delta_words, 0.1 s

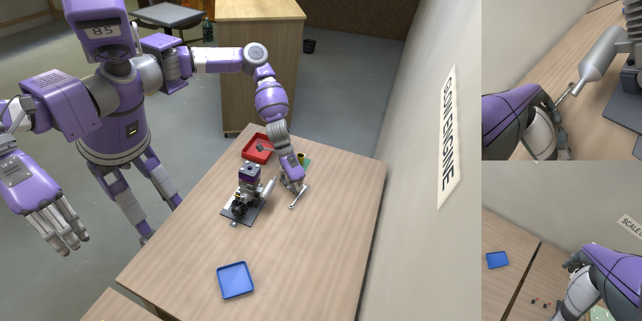R -311 411 298, 0 100 0, 79 0 -61, 96, tips 15 -12 123, 21 106 124, 4 106 125, -13 107 122. L 171 799 715, -1 100 0, -57 0 82, 8, tips 18 -31 106, 18 -63 108, 6 -43 70, -10 -40 62. Base. Camera 796, 0 68 74, 100 1 0

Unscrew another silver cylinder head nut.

L right 0 open 1i500500500m500500504r500500504 B500500500
